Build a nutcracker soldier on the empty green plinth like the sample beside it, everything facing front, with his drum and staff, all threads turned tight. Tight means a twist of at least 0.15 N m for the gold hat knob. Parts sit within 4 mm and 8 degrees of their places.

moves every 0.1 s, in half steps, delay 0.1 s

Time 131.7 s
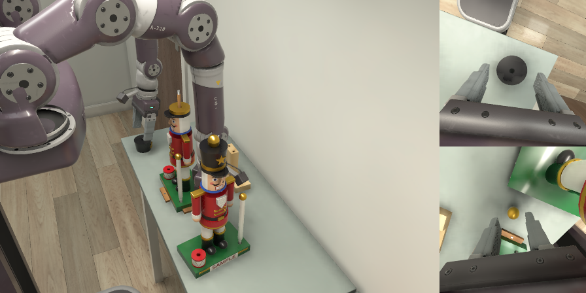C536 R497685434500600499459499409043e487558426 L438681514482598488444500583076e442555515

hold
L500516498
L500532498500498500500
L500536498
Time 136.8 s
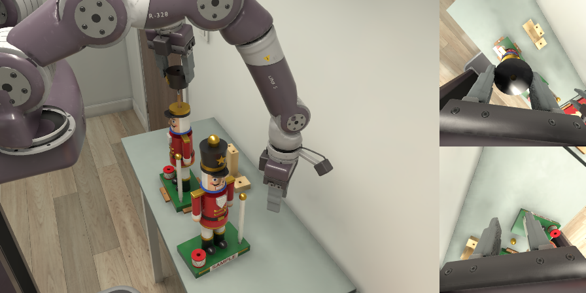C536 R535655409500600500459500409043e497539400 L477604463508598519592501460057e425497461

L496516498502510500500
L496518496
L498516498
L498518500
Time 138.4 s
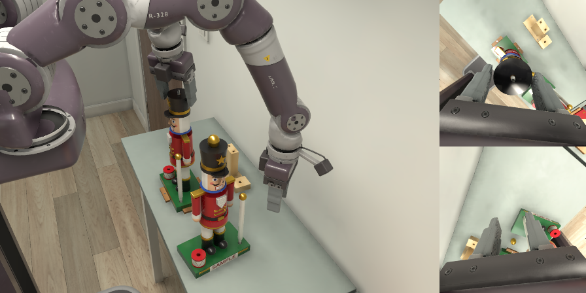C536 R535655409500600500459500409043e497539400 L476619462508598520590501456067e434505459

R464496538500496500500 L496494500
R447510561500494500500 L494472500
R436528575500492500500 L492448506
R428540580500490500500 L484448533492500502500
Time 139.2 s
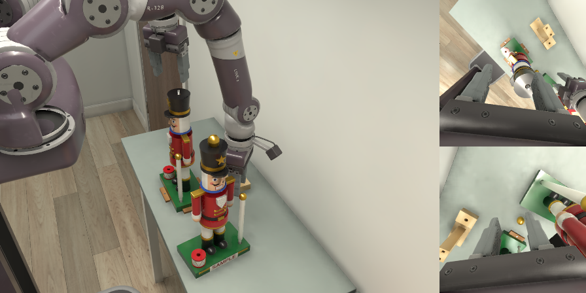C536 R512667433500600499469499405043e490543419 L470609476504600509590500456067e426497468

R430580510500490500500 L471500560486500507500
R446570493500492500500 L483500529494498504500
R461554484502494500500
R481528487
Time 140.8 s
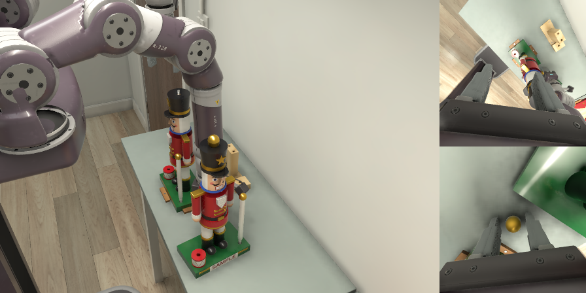C536 R497696434500600499475499403043e486569427 L466609486500600501590501457067e424496477

R498498498500500500477
hold
hold
R498498500
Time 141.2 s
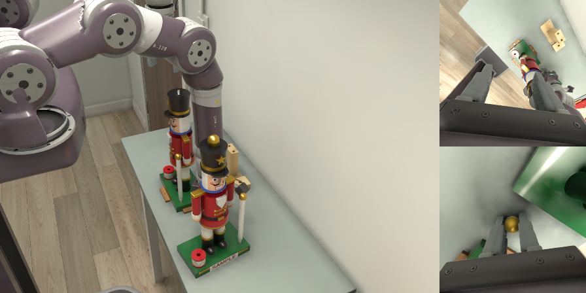C536 R497696434500600499475499403023e486569427 L466609486499600501590501457067e424496477

hold
R498498500502500500495
hold
hold
hold
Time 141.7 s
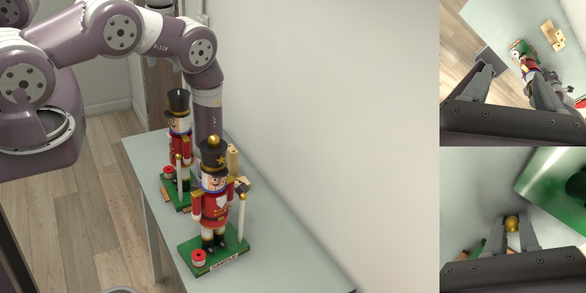C536 R497696434500600500475500403023e487569427 L466609486499600501590501457067e424496477

R498472498500496500500 L505490516
R498442498500492500500 L514484535
R498422500498486500500 L525492557
R496416500498482500500 L532504570
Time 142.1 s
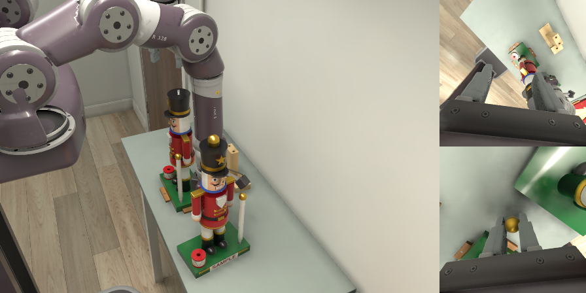C536 R497690434501600500478500402023e487563427 L467608490499600500590501457067e424496479

R496412502498480500500e500414504 L529508565e519516525
R496410502500478500500e498412502 L521506549e519520527
R494410502500478502500 L509504526e513512515
R492410502498478502500 L502500506
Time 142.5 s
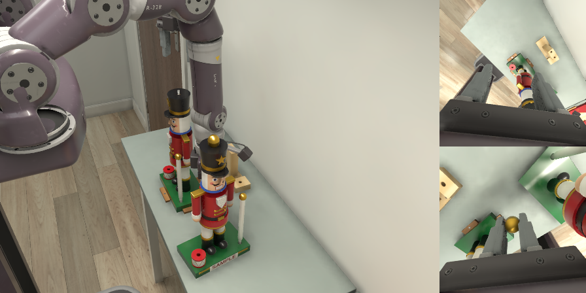C536 R497670435501600500494500400023e486545427 L474609503499600500590501457067e429501486

R490410505498478502500
R490410507500478500500
R490410509500478500500
R489410511500478502500
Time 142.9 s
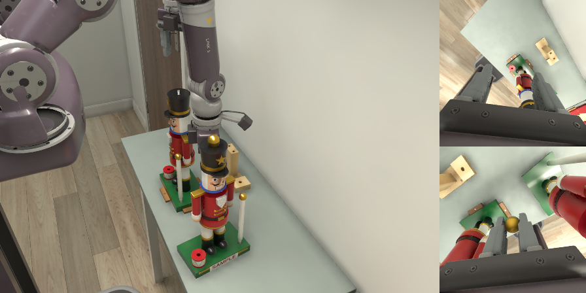C536 R496651436501600500510500401023e481528425 L474609504499600500590501457067e429501486

R487406517500476502500
R483402523500474502500
R475400529498474502500
R470402538498474502500
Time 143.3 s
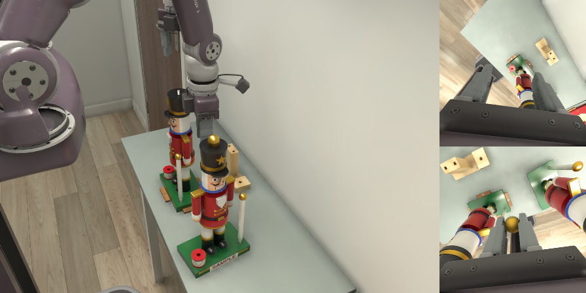C536 R493631440501600500528500404023e471512421 L474609504499600500590501457067e429501486

R463412552500472502500
R453424564500472502500
R448434573500472502500
R448444573500474502500
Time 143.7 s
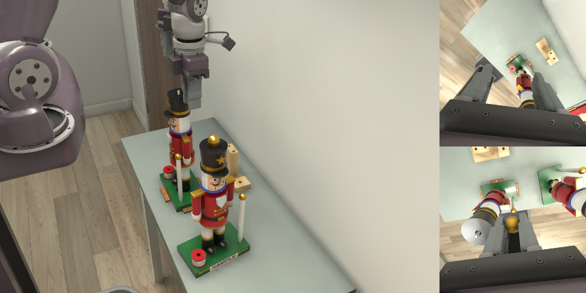C536 R485614452500600500546499411023e458501420 L474609504499600500590501457067e429501486

R457470558500478502500
R470492542502484502500
R483502521502490502500
hold
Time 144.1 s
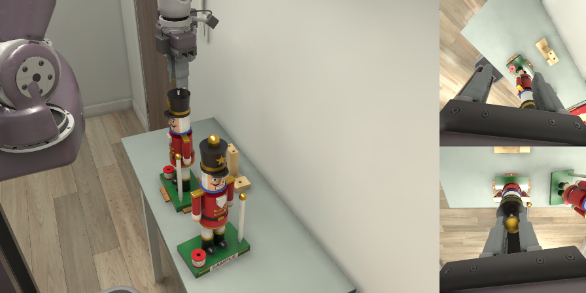C536 R477609463500600500558500419023e452499423 L474609504500600500590501457067e429501486

R498500498
hold
hold
hold
R498498496
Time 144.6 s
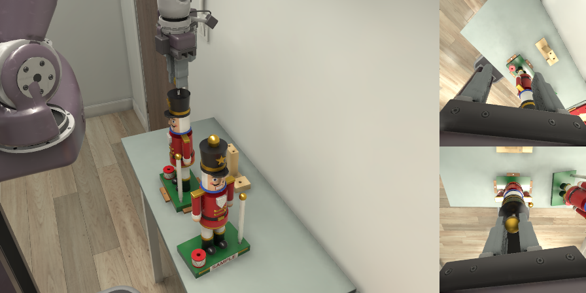C536 R477609464499600500559501419023e451500424 L474609504500600500590501457067e429501486

L500498496
hold
hold
hold
R498508496
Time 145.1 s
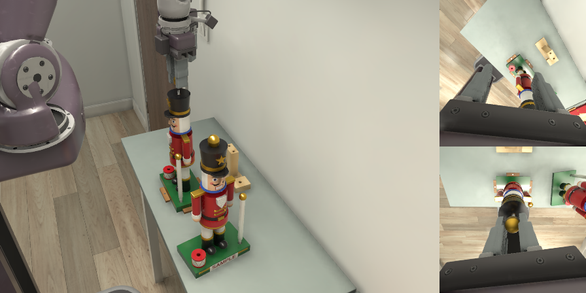C536 R477609463499600500559501419023e451499424 L474609503500600500590501457067e429501486

R498516494500500498500
R498518494
R498514496
R498512498
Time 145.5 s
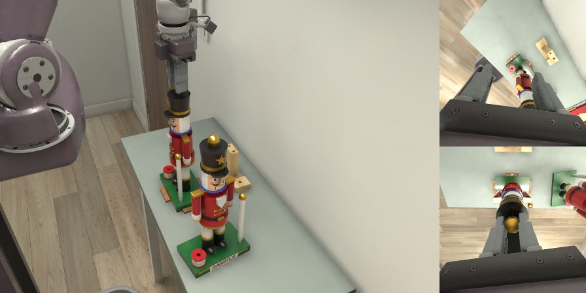C536 R476613463500600500559500419023e452501425 L474609503500600500590501457067e429501486

R498512498
R498508498
hold
hold
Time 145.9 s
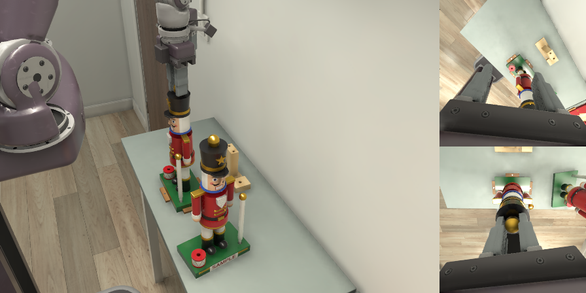C536 R476614463500600500559500419023e453502426 L474609503500600500590501457067e429501486

R500502498500548500500
R498502498500596500500
R498502496502618500500
R498502496502618500500
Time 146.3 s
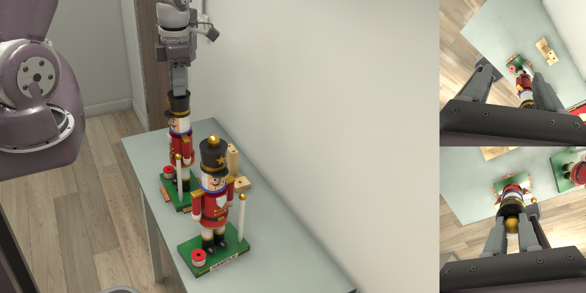C536 R477614463500600500529500404023e453502426 L474609503500600500590501457067e429501486

R498502496500620502500
R498502498500620502500
R498502498500620500500
R498502496500618500500
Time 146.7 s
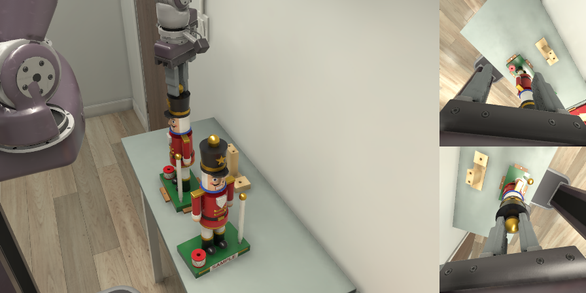C536 R476614463500600500436500423023e453502426 L474609503500600500590501457067e429501486

R498502496500618500500
R498502496500620500500
R498502496500620502500
R498502498500618502500
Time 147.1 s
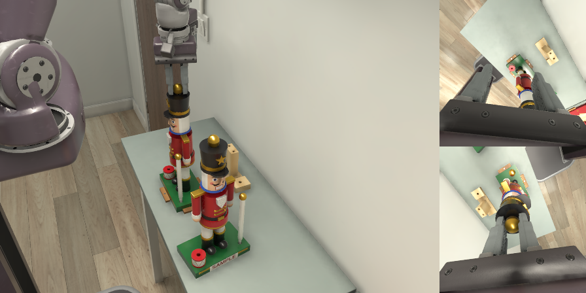C536 R476614463500600500400500498023e452502426 L474609503500600500590501457067e429501486

R498502498500620500500
R498502498500620500500
R498502496502620500500
R498502496502620500500
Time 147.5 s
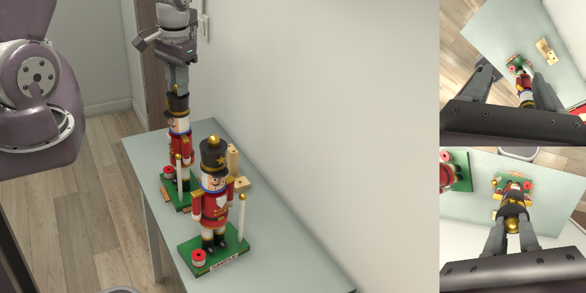C536 R476614463500600500434500575023e453502426 L474609503500600500590501457067e429501486

R498502498500618500500
R498502498500620502500
R498502498500620500500
R498502496500620500500
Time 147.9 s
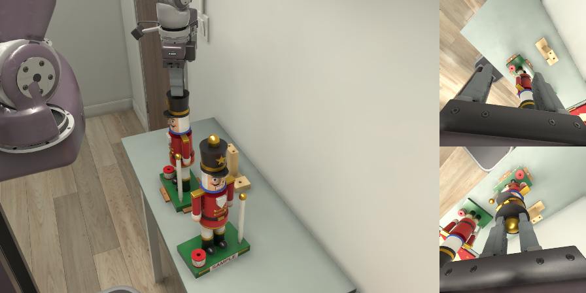C536 R477614463500600500515500599023e453502426 L474609503500600500590501457067e429501486

R498502496502620500500
R498502498502620500500
R498502498500620500500
R498500498500618500500
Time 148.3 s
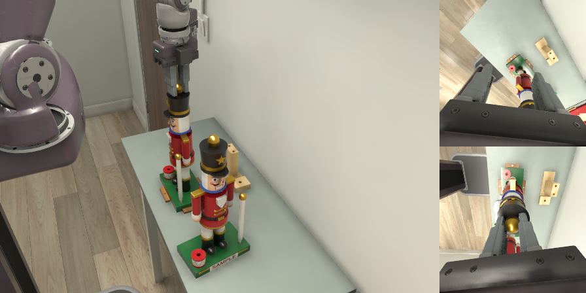C536 R477615463500600500585500552023e453502426 L474609503500600500590501457067e429501486

R498500498500618500500
R498500498500602500510
R498500498500522500508
R498500498500434500500
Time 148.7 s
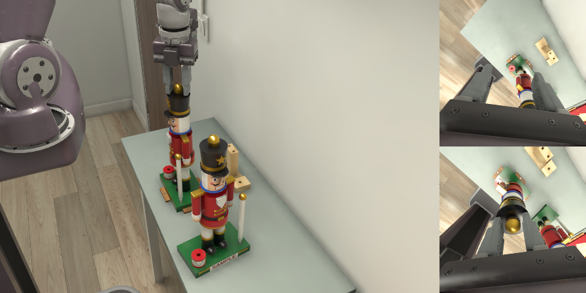C536 R477615463500600500598500480032e453503426 L474609503500600500590501457067e429501486

R498498498500388500500
R498498498500380500500
R498498498500378500500
R498498498500378500500
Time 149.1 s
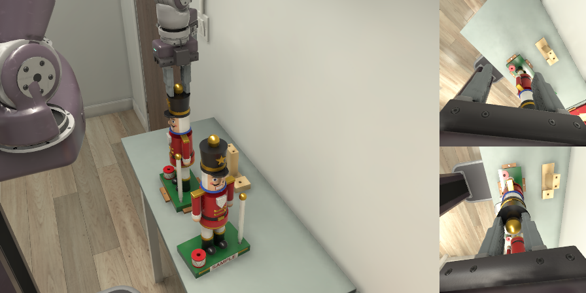C536 R476615463500600500583500555031e452503426 L474609503500600500590501457067e429501486

R498498498500378500500
R498498498500380500500
R498498498500382500500
R498498498500378500500
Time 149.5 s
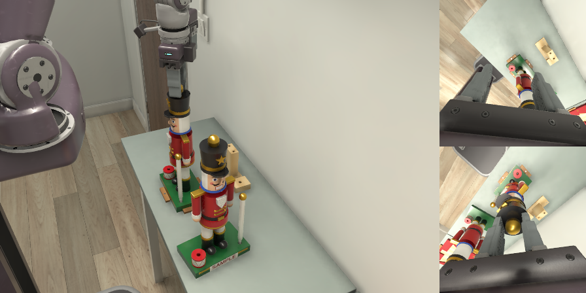C536 R476615463500600500510500599031e452503426 L474609503500600500590501457067e429501486

R498500498500378500500
R498500496498380500500
R500498496498380500500
R498498498500380500500
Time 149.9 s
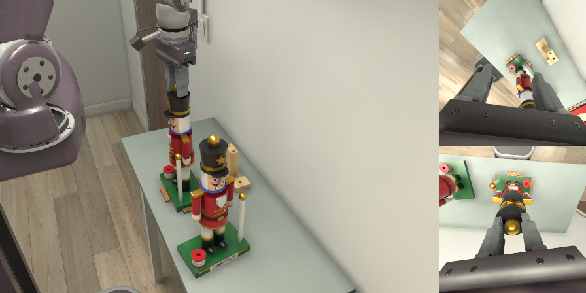C536 R476615463500600500429500570031e452503426 L474609503500600500590501457067e429501486

R498498498500380500500
R498498498500380500500
R500498498500380500500
R500498498500380500500
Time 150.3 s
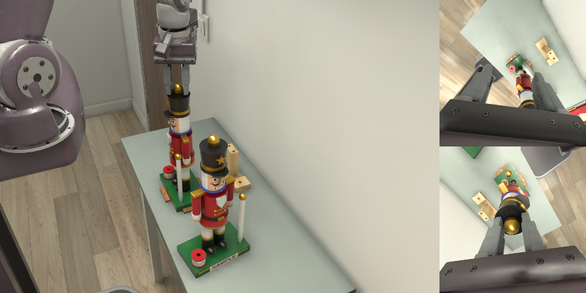C536 R476615463500600500400500501031e452503425 L474609503500600500590501457067e429501486

R498498498500380498500
R498498498500378498500
R498498496500378500500
R500498498500380500500
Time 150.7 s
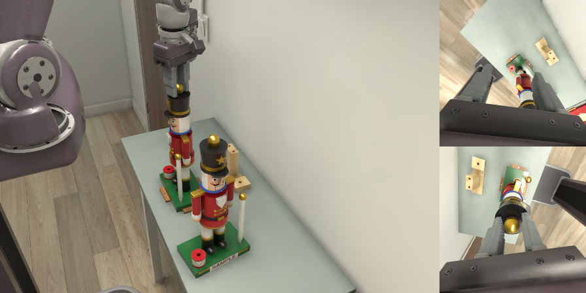C536 R476615463500600500437500423031e452503425 L474609503500600500590501457067e429501486

R500498498500378500500
R500500498500378500500
R498498498500380500500
R498498498500398500488
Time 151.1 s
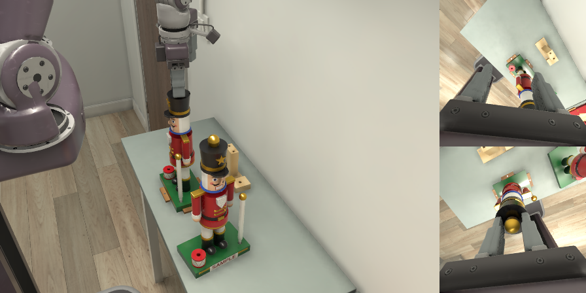C536 R477615463500600500530500405031e452503425 L474609503500600500590501457067e429501486

R498498498500478500500
R498500498502566500500
R498500498502610500500
R498500496500620500500
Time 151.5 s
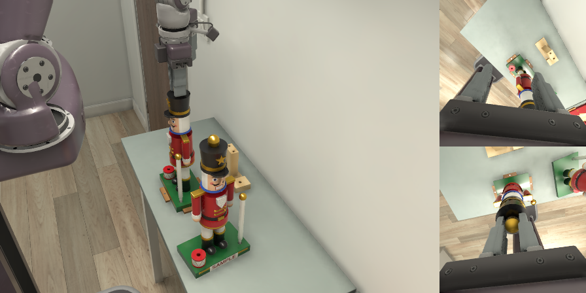C536 R476615463500600500528500404023e452503425 L474609503500600500590501457067e429501486

R498500498500620500495
R498500498500622500500
R498500498500620500500
R498500496500620500500
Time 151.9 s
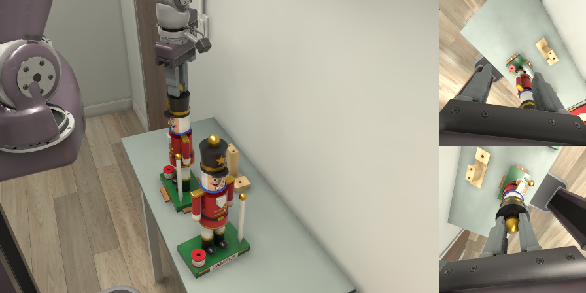C536 R476615463500600500443500418023e452503425 L474609503500600500590501457067e429501486

R498500496500620500500
R498500498500620500500
R498500498500622500500
R498500498502622502500
